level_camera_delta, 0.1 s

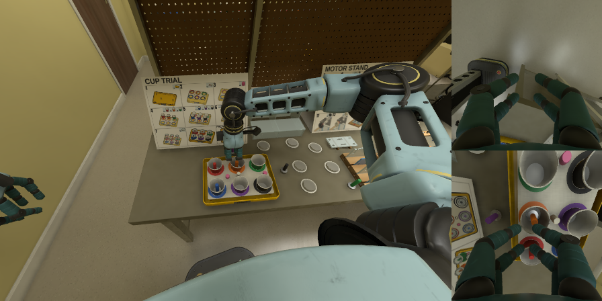R 23 472 349, 0 100 0, 15 0 -99, 16, tips 19 -16 130, 19 16 131, -19 12 129, -19 -12 129. L -509 405 133, 0 100 0, -47 0 88, 24, tips 19 20 131, 19 -20 131, -19 -20 131, -19 20 131. Base. Head -18 52. Camera 566, 0 79 61, 100 0 0

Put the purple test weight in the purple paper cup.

R493502549500500500501t500499501i500501501m500504501r500497501 L500500500m500500500r500500500
